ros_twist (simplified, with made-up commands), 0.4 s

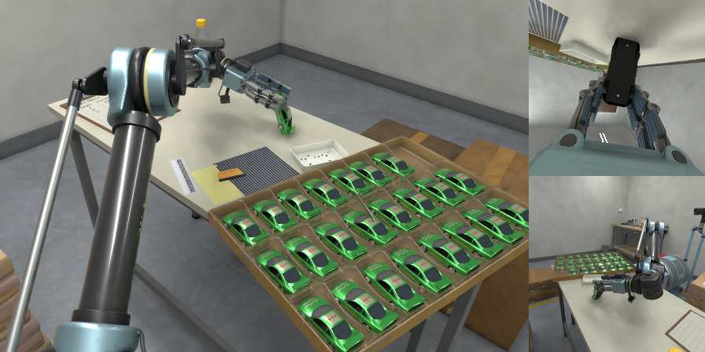R 1062 377 106, 33 -89 -32, 94 34 0, 49. Camera 189 -369 643, 60 55 -58, 68 -73 1

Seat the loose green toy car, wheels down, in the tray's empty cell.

twist: {linear: {x: -0.030, y: 0.088, z: -0.034}, angular: {x: 0.04, y: 0.03, z: 0.01}}
gripper: {position: 0.045}
